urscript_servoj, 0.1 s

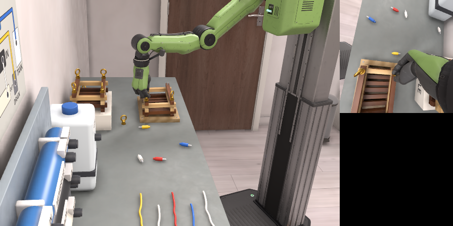R joints 47 -2 48 -95 -45, 589 -164 122, -42 -42 -80, 55 59 -59, 0, tips 10 41 124, 22 57 127, 8 49 123, -10 40 66. Torso joints 871. Base. Camera 1180 1280 784, -39 -81 -43, -91 42 5
servoj([0.8270, -0.0292, 0.8314, -1.6644, -0.7906])
rq_move(255)
set_thumb([0.010, 0.041, 0.124])
set_index([0.022, 0.057, 0.127])
set_middle([0.008, 0.049, 0.123])
set_ring([-0.010, 0.040, 0.066])
set_torso([0.871])
set_base([0.000, 0.000, 0.0000])

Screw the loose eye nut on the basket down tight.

servoj([0.8533, -0.0040, 0.7796, -1.6352, -0.3201])
set_thumb([0.014, 0.052, 0.119])
set_index([0.021, 0.049, 0.124])
set_middle([0.006, 0.046, 0.120])
